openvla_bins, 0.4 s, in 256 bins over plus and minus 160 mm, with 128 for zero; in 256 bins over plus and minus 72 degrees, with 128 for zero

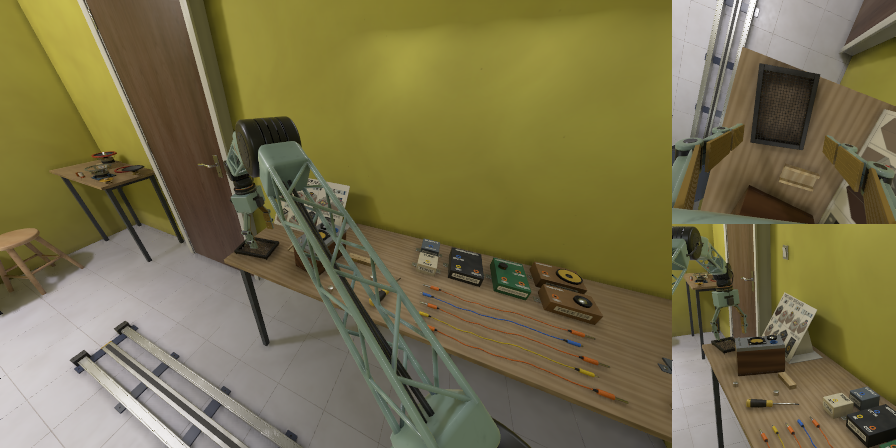R -357 58 1088, 12 84 54, 23 -55 80, 146. Base. Head -24 32. Camera 722, 0 -84 -54

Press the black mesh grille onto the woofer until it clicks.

103 143 140 127 126 136 212 128 128 128 128 128
